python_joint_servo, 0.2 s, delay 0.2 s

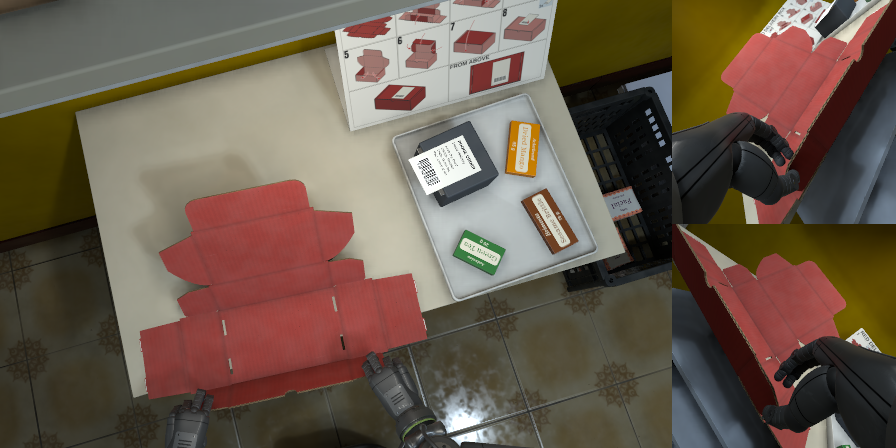R joints 80 65 -102 137 15 -57 72, 468 -162 65, 34 0 -94, 87 38 31, 28, tips 13 18 105, 19 58 105, 5 59 105, -8 34 55, -18 33 50. L joints 94 59 -119 136 12 -58 84, 471 149 58, 34 0 -94, -87 37 -31, 13, tips 14 -30 102, 19 -55 104, 5 -56 103, -8 -34 54, -18 -33 49. Torso joints 600. Base. Camera 538 -101 1052, 20 -4 -98, -21 -98 0
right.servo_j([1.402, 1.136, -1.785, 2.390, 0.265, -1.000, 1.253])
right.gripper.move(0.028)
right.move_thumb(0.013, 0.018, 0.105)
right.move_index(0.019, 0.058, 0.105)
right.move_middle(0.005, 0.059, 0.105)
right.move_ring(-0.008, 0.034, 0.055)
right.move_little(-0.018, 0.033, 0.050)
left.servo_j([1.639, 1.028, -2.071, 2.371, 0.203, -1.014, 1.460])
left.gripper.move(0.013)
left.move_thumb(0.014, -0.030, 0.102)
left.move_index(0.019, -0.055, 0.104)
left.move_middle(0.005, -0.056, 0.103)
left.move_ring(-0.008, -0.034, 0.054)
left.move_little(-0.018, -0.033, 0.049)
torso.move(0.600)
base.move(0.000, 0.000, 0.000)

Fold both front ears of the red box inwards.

right.servo_j([1.346, 1.097, -1.782, 2.343, 0.198, -1.021, 1.321])
right.gripper.move(0.026)
right.move_thumb(0.013, 0.020, 0.104)
right.move_index(0.019, 0.059, 0.105)
left.servo_j([1.598, 1.005, -2.066, 2.341, 0.163, -1.030, 1.499])
left.gripper.move(0.026)
left.move_thumb(0.013, -0.020, 0.105)
left.move_index(0.020, -0.059, 0.106)
left.move_middle(0.005, -0.059, 0.105)
left.move_ring(-0.008, -0.034, 0.055)
left.move_little(-0.018, -0.033, 0.050)
